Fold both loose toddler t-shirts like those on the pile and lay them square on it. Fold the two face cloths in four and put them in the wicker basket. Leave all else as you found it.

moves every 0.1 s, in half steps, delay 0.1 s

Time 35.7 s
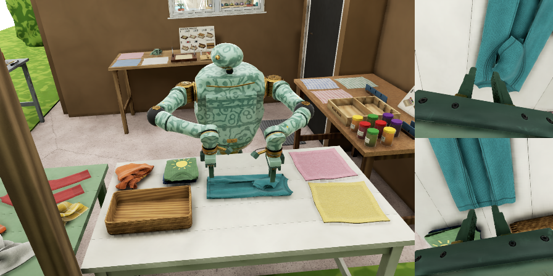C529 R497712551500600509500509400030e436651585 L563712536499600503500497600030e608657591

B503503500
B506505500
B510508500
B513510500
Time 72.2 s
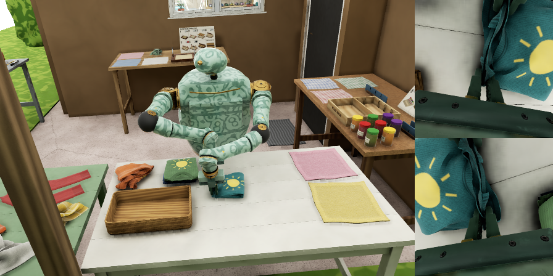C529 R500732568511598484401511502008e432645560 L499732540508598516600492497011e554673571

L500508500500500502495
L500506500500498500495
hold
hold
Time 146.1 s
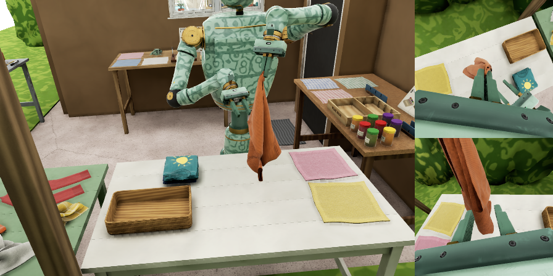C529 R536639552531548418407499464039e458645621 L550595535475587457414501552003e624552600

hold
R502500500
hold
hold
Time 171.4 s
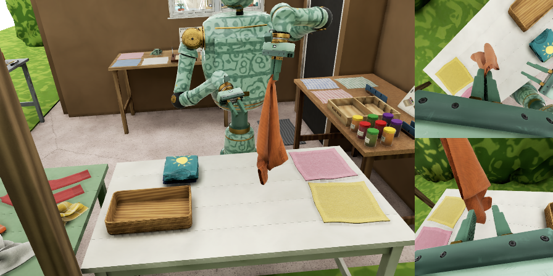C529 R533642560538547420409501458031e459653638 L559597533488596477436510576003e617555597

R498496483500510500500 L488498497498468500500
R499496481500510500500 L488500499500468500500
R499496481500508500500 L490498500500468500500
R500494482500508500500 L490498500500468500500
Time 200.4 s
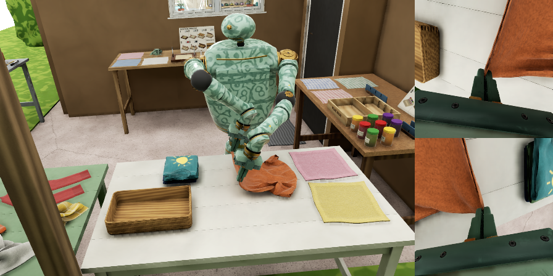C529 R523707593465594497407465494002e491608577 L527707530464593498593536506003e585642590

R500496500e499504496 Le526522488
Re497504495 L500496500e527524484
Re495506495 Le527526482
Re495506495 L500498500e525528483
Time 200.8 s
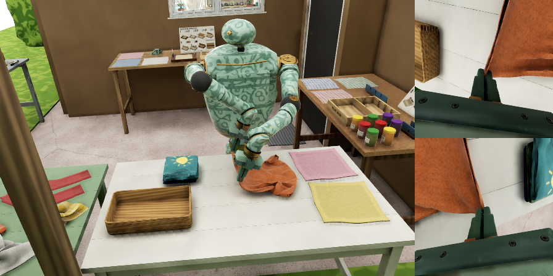C529 R523707593464593497407464494002e490609576 L527707530464593498593536506003e591646588

Re495506497 Le523526483
Re495508497 Le521524483
R500500502e497508497 Le518522486
Re497506497 L500500502e514520487
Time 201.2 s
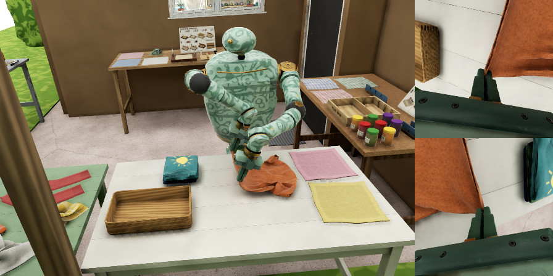C529 R523707593464593497407464494002e489611575 L527707530464593498593536506003e596652584

Re497506497 Le511516488
Re498504500 Le508512492
R500502502 L500500500
hold
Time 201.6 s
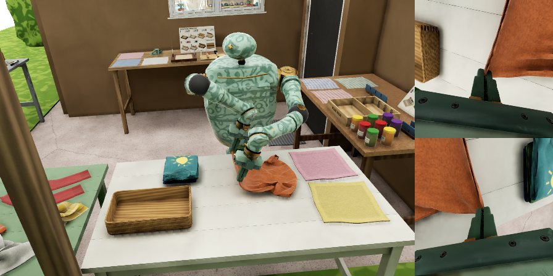C529 R523707593464593497407464494002e488612575 L527707530464593498593536506003e598656581

hold
hold
R500500500
hold
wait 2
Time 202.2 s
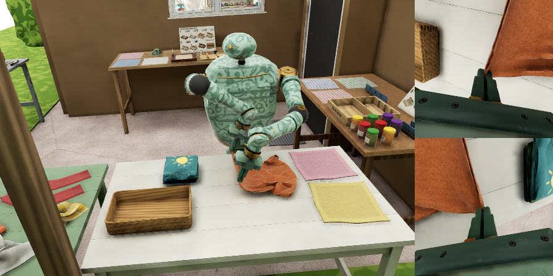C529 R523707593464593497407464494002e489612575 L527707530464593498593536506003e598656581

hold
R494510500 L494510500
R487522501 L487522501
R481532501 L482532500
R477538501 L478538499498498500500
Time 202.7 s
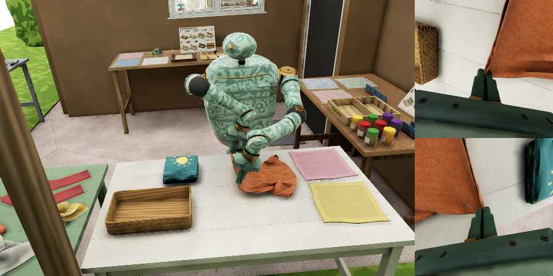C529 R521711593464593497407464494002e488614574 L525711530464593498593536506003e596657582

R477542501 L478540499
R477540501500500498500 L477540501
R482530500 L482530500
R487520501 L487522501
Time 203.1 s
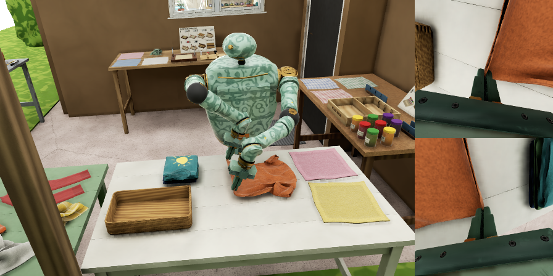C529 R516719593465594498407465494002e486620572 L520720529464593497593536506003e589661583

R496510501 L496510501
hold
L500498500
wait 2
B500498500
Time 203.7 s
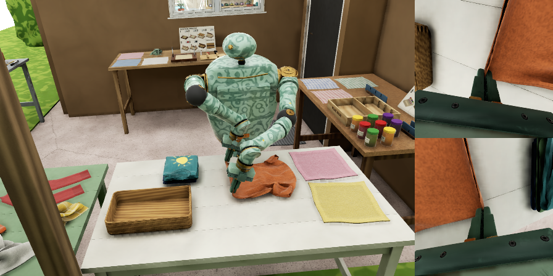C529 R515721593465594498407465494002e485622572 L519722529464593497593536506003e587662584

B501489500
R498500501 B502476500
B502465499
B502464499
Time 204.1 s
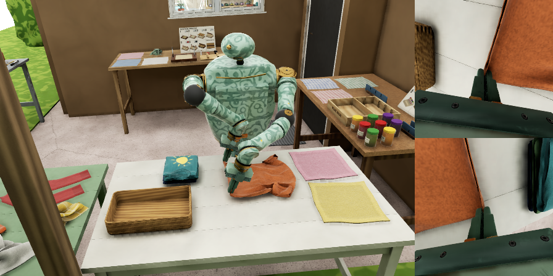C529 R511721592464593498407464494002e480622571 L515721528464593497593536506003e582662583

B501471500
B501485500
hold
hold
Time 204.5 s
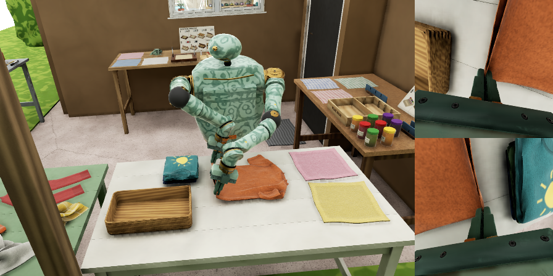C529 R497722591465594498406465494002e467622570 L501722527465594497593535506003e569661582

hold
hold
hold
hold
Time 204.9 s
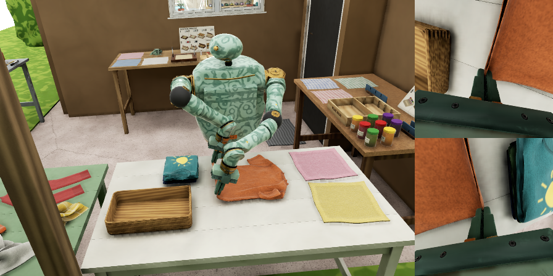C529 R498722591465594498407465494002e468622570 L502722527464593497593536506003e570662582

hold
hold
R492514500500500502500 L492512500
R484528500 L485528500500500502500
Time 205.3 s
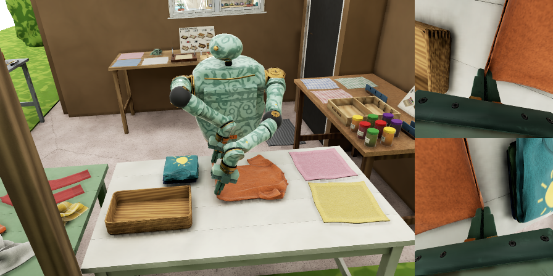C529 R498722591465594498407465494002e467622570 L502722527464593497593536506003e570662582

R482532500500500502500 L481534501
R482530500499500504500 L482530500501500504500
R490518500 L489516501
L498504501
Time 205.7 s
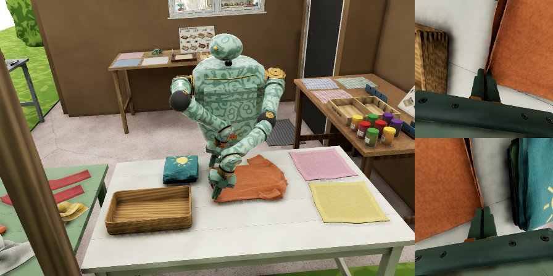C529 R494728590463593497407463494002e467627569 L498728527463593498593537506003e562663584

hold
hold
R500500502
hold
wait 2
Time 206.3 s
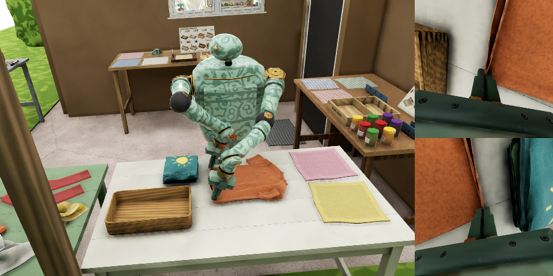C529 R494729591463593497408462494002e467628569 L498729527462593498592538506003e562664585

hold
R491498502500500500522 L492498500500500500521
R485498502501500502500 L484496500
R481494501501500504500 L477492501500500502500
R484488498499500504500 L484488500499500504500
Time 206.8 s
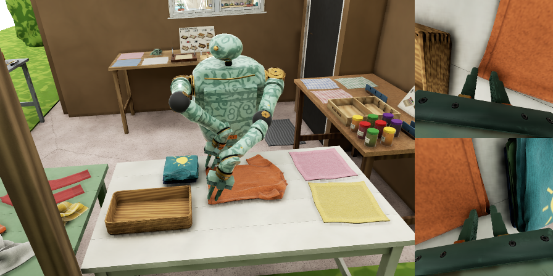C529 R491729591462592498408462494024e466628569 L496729527462593498592538506024e559662585

R490480500 L492480500
R498476501500500500500 L498476500498500500500
R500472500500500498500 L500472500499500498500
R502468500501500496500 L501468502501500496500
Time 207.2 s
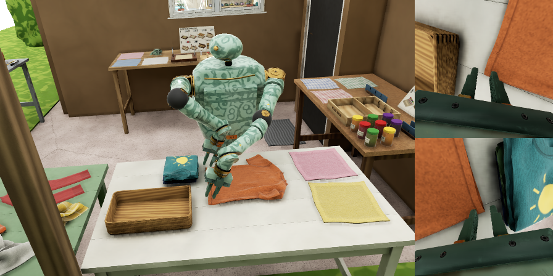C529 R490724591461592498408461494024e465624569 L494724526461592497592539506024e558661585

R502472500 L501470502
R501480502 L502478500500500498500
R502488500 L502490500
hold
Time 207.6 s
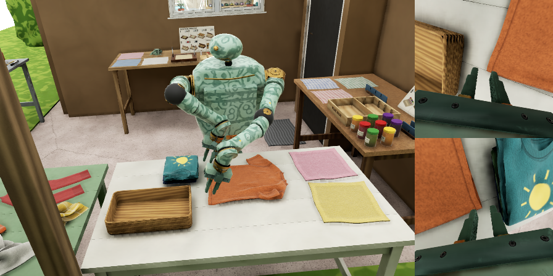C529 R490719591462593498408462494024e462619570 L494719526463593497593537506024e560659584

hold
hold
R503492488501492496508 L520490501502494499508
R506484475504482493500 L541482502503486495500
R511478464506476493500e460496502 L557476502506480491500
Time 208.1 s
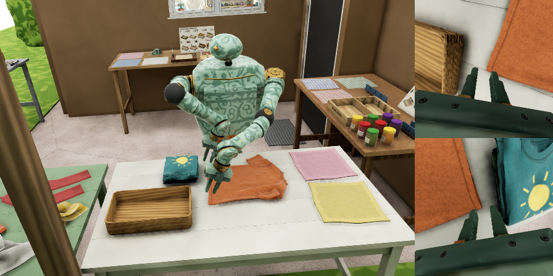C529 R490718589464593498407464491031e461618570 L496718527464593497593536508032e563659583

R511474455508472492500 L565472502508476492500e570486482
R510474453509468490500 L569470503509474490500
R510474451509468490500 L571470503509472490500
R512476453507468489500 L567472502509472490500
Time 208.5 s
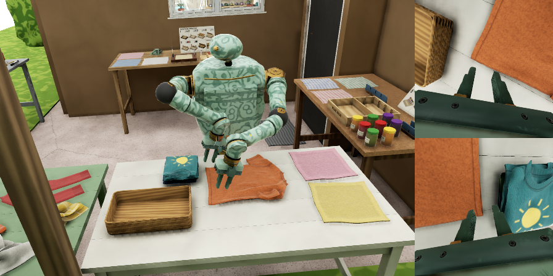C529 R493713580471596497409471470032e452618572 L509713527470595496592529526032e578657579

R509480457506468491500 L563478503511474490500
R507486456508468492500 L559482502509474490500
R507490456509470490500 L557488502509474490500
R506494458506470491500 L553492501508472492500
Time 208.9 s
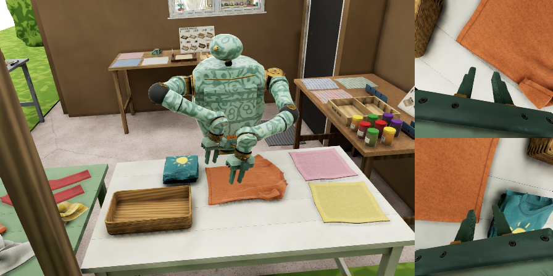C529 R495709570479598497418481447032e444619573 L524708527478598497586521546032e588654578

R504496460504468493500 L551496500506470491500
R504498460503468495500 L549500502506468493500
R503498462503470497500 L545498501505466495500
R503498462501470496500 L545498501503466495500
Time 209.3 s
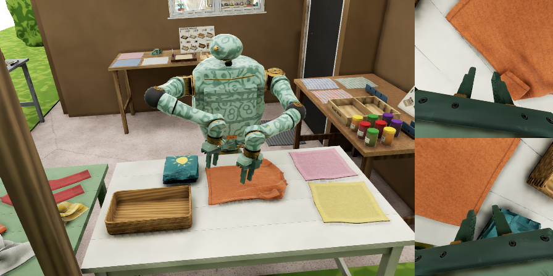C529 R496708561485599498431488428032e440624573 L535707527485599498574513566032e596651579

R503500462501470494500 L545500501503468495500
R503500462501470494500 L545500501503468495500
R503500464501470496500 L541500502503466495500
R503500464501468496500 L541500502503466497500
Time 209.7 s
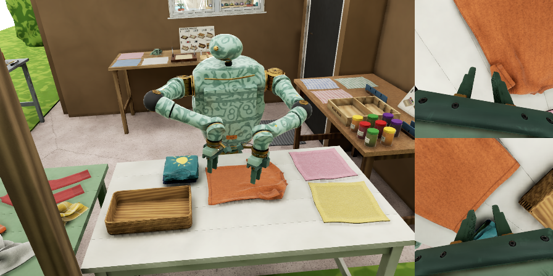C529 R497709552490599497449492414032e438628573 L545707527489599497556509583032e602650580

R502502466503468495500 L539498501503468497500e522482503
R504502466501470494500 L537500501503468495500e517484504
R502502467501470496500 L535500500503466495500e514490503
R502502467501470496500 L533502500503466495500e512492503
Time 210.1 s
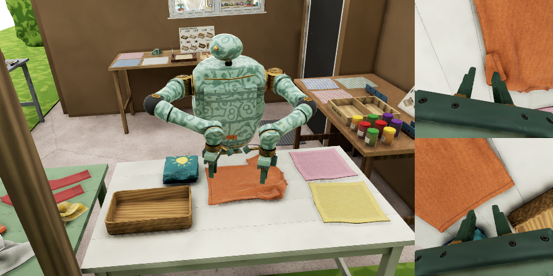C529 R498709544494600497471496404032e438632573 L553707527493600497533505594032e608647581

R504504468501470494500 L531500499503466495500
R501506469503470495500 L529502501505468495500
R501504471503470497500 L525502500503470497500
R501504478501476496500 L520502501503474497500
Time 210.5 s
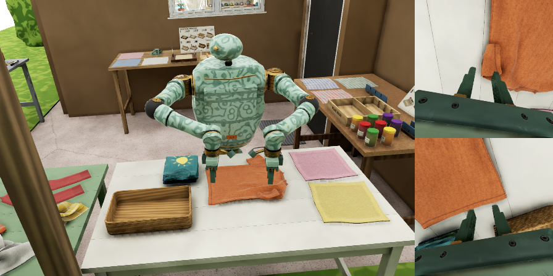C529 R499710537498600499494499400032e439636572 L560708527498600499508501600032e610645581

R501502486499484498500 L514500501503482497500
R500502494 L506498500500492498500
R500500498500498500500 L500498500
hold
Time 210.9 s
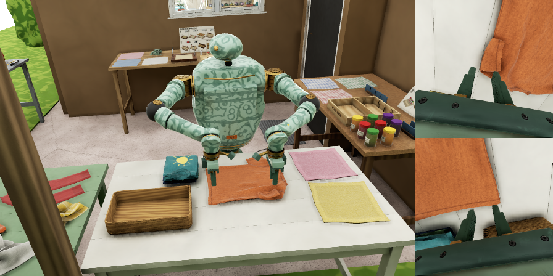C529 R499711533500600499507499400032e440639572 L563708527500600500493500600032e610644581

hold
R495512488 L501516502502500500506
R490528473 L501536502
R490546467502500499500 L501554502504500501500
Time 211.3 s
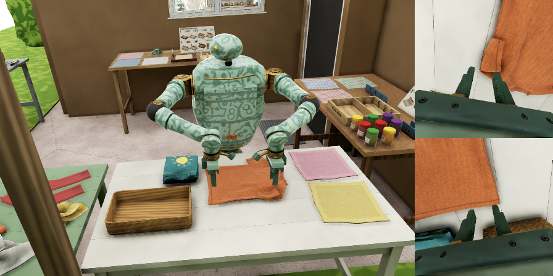C529 R498712532500600500507500400032e440640572 L564710527500600500493500600038e610645581

R489556468504502499500 L501564504504500501500
R493562480 L499568506502500500500
R496560491 L500564506502500500500
R499552498500500500500 L500552506
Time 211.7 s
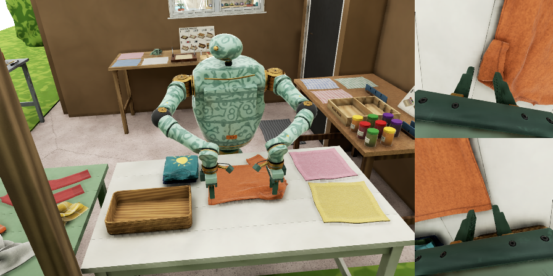C529 R497723525501600502506502400032e445648571 L564723528499600503493497600038e608653582

R500536500 L499534504
R501518502 L500516502
R500504502
hold
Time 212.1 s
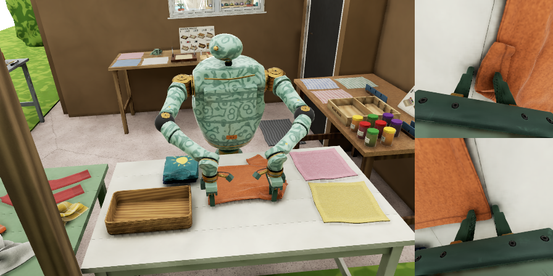C529 R497732525501600503506503400032e447653572 L564732529499600504493496600038e606658583

hold
L500500502
R500500500 L500502502
R500504500 L500504502
R501506502 L500504502
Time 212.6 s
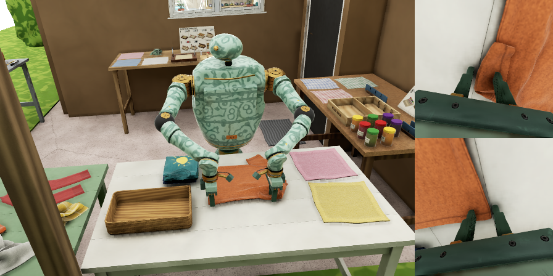C529 R496732525501600502506502400032e447653572 L564732529499600504493496600038e606658583

R501504502 L502504500
R500504502 L502504500
R500506502 L500506502
L500506502
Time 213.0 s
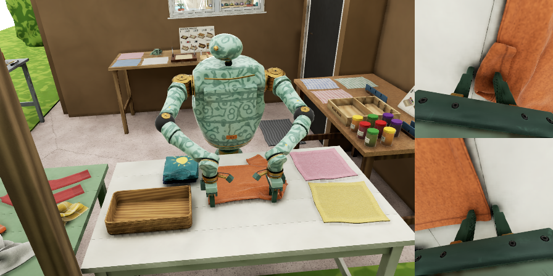C529 R497733525501600502506502400032e447654572 L564733529499600504493496600038e606659583

L500506500
hold
R500506502
hold
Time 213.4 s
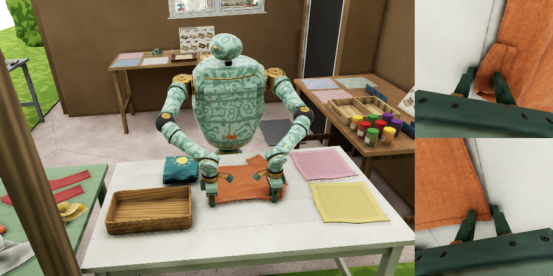C529 R497733525501600502506502400032e448654572 L564733529499600504493496600038e605659583

hold
hold
R500506502500500500468 L500504502498500500462
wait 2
R499506498
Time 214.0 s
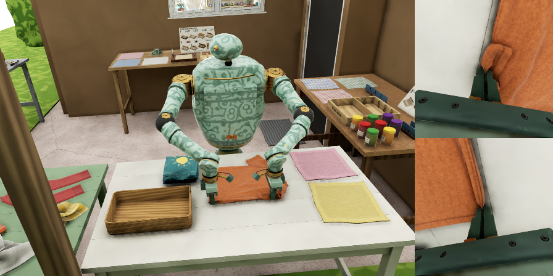C529 R497733525501600502507502400002e448654572 L563733529499600503493497600004e606659583

L502506499
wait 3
R498504500
hold
R498506500
hold
hold
R498496500496500501500 L501492502496500499500
R500486502489500501500 L501480504488500497500
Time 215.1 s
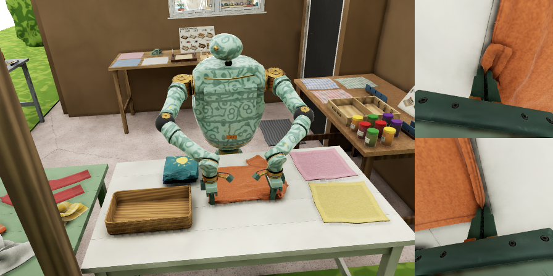C529 R497733525501600502506502400002e447654572 L564733529499600503493497600004e606659583

R500476508483500502500 L500468510482500498500
R498470516479500501500 L500464518480500497500
R497472522478500499500 L498466526478500499500
R498478524478500499500 L496476534478500499500
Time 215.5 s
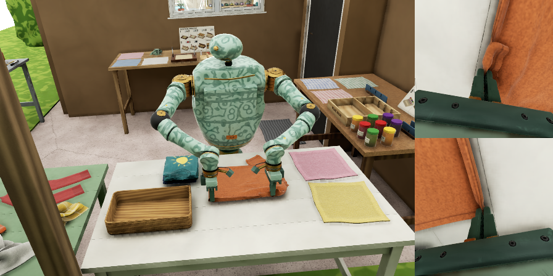C529 R496729527500600491507491401002e441650572 L564727531501600491493509599004e614655585

R497490528478500499500 L497488538478500499500
R499498531476500498500 L497496538476500498500
R498500533476500498500 L497500538476500498500
R496502532475500500500 L496504540476500498500
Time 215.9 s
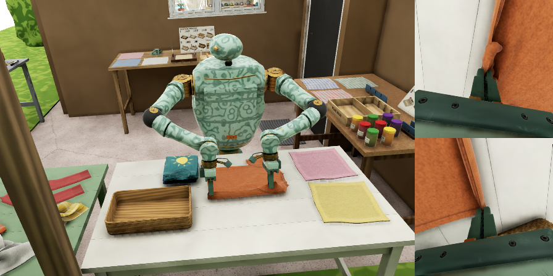C529 R496726533501596473506473404002e433648575 L563724539502596473494527596004e622654589

R497508530478500499500 L497512538478500499500
R497514528482498500500 L498518534482500500500
R497514522485500500500 L498518526486500499500
R500510515490500500500 L498514518490500498500
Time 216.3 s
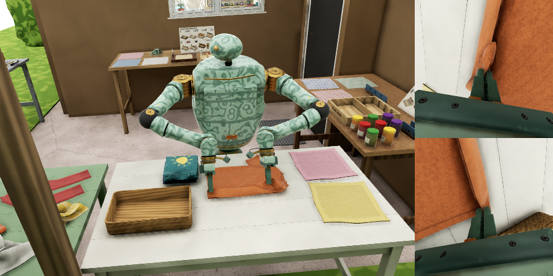C529 R495728540502590457506457410002e428651578 L562726547503590457494543590004e627657592

L500508510
hold
hold
hold
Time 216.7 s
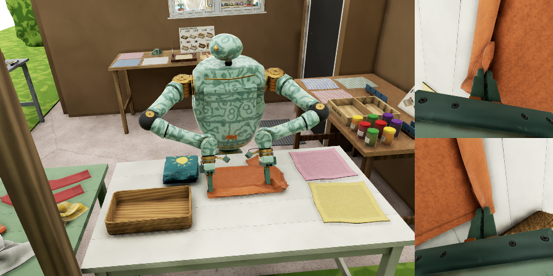C529 R495729541503588453506453412002e428653579 L562728550504589454494546588004e627660593

hold
R499500504498500500500 L498498508498500501500
R500500508496500499500 L498500516
R500500510 L498500518496500501500
R498498508498500500500 L498500516
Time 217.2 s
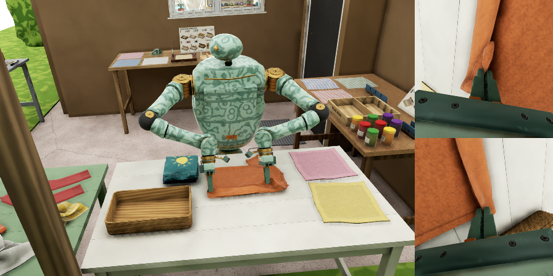C529 R495729542503588452506452412002e427653579 L562728551503588453494547588004e627660594

R499500506
hold
L500500502
hold
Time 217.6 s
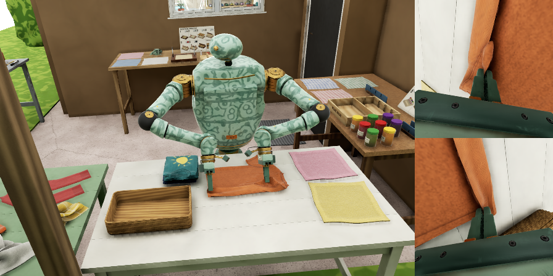C529 R495729543503588452506452413002e427654579 L561728553503588452494548587004e628661594

R500498500498500500526 L500500502500502500525
hold
hold
hold
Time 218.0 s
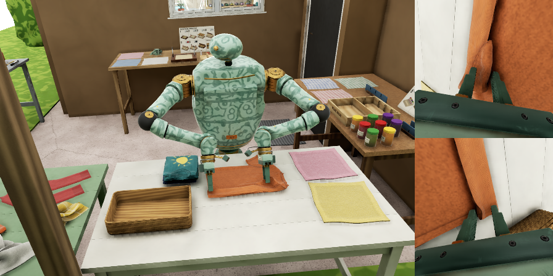C529 R495729543503587451506451413028e427654579 L561729553503588452494548587029e628661594

R500500502
hold
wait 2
R500498510502500500500 L500500510498498500500
R499498522 L501498523500498498500
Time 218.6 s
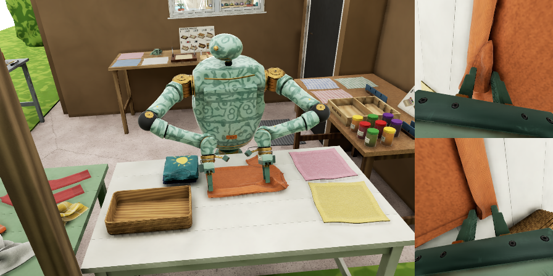C529 R495729543503587451506451413028e427654579 L561729553503588452494548587029e628661594

R498496534504502499500e496494501 L498498533
R498496541506502500500 L497496538504500499500
R499492539510500500500 L497494538510500500500e502490499
R498488534512498501500 L498488534514500501500e503482495
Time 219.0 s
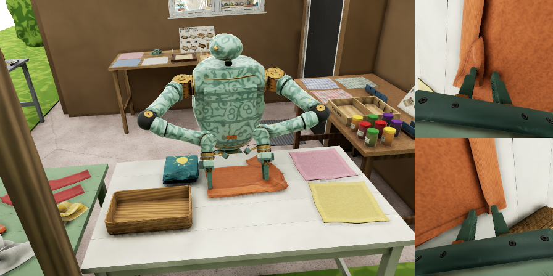C529 R494729550503589454505454411028e426653580 L561728560504588453494547588029e628661595

R497480530514500501500 L496482532516500502500
R497474528518500500500 L497476530516500502500
R500464525518500500500 L497466528518500500500
R501460521518500500500 L498462524518500500500
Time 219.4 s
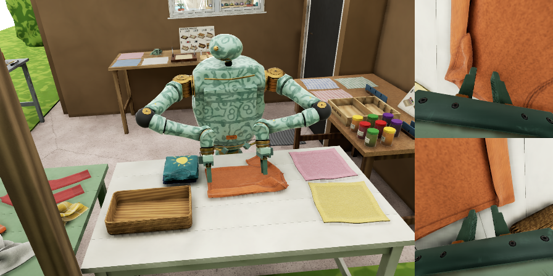C529 R494725557503593464506464407028e424649580 L560725567502593463494537593029e629657594

R500466515514500501500 L498468518514500501500
R500476510510500500500 L497476512510500500500
R501486504 L499486506
R500494502
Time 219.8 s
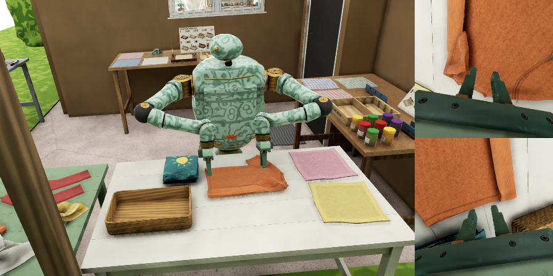C529 R494718560502597474506474404028e424643579 L560718571502596473493527596029e630651592

hold
hold
B499500500
R500500500 B490500500
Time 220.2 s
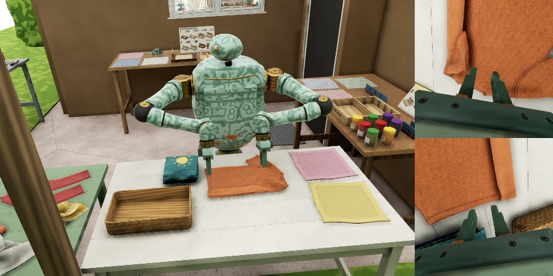C529 R494717560502597475506475403028e423643579 L560717571502597474494526596029e629651592

B476500500
B463500499
B457500499
B461500499
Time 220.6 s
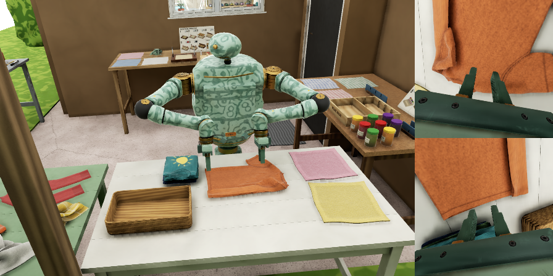C529 R493717572502597475506475403028e423643589 L559717583502597474494526596029e629651602

B473500500
hold
hold
hold
